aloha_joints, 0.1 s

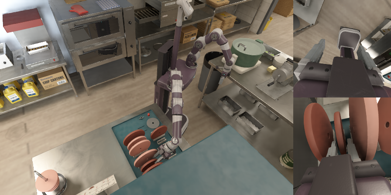R joints 59 75 16 32 115 -45 -80, 274 -822 118, -33 -69 -64, -90 43 1, 30. L joints 0 12 20 111 0 37 0, 397 186 229, 0 0 -100, 0 -100 0, 94. Torso joints 755. Base. Camera 520 -1282 1398, -38 55 -75, 82 57 0
[-0.002, 0.213, 0.347, 1.944, 0.001, 0.640, 0.002, 1.00, 1.029, 1.311, 0.277, 0.562, 2.014, -0.791, -1.403, 0.32, 0.755, 0.000, 0.000, 0.000]

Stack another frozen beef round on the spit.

[-0.002, 0.213, 0.347, 1.943, 0.001, 0.640, 0.002, 1.00, 1.028, 1.317, 0.271, 0.559, 2.017, -0.794, -1.408, 0.00, 0.755, 0.000, 0.000, 0.000]
